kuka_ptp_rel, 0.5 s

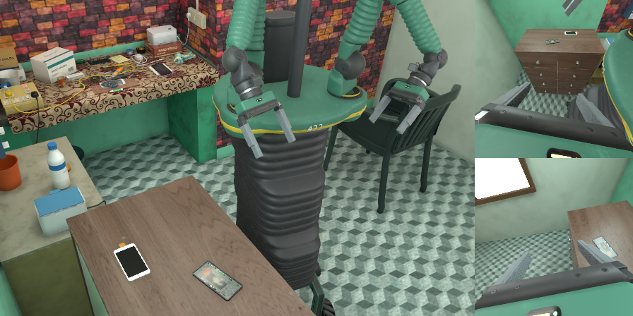R joints 30 -18 -2 144 58 39 88, 408 -245 537, 65 24 -72, 32 -95 -3, 110. L joints 32 2 -5 138 50 69 24, 341 180 493, 24 -70 -67, -97 -14 -20, 110. Torso joints 795. Base. Camera 1311 -698 1212, -76 29 -58, 34 94 3

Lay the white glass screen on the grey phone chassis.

R: PTP_REL {A1 3.01, A2 13.45, A3 -7.83, A4 -5.20, A5 2.18, A6 1.75, A7 -13.97}
R: GRIP(100.0)
L: PTP_REL {A1 0.05, A2 0.11, A3 -0.04, A4 -0.08, A5 -0.03, A6 0.06, A7 -0.06}
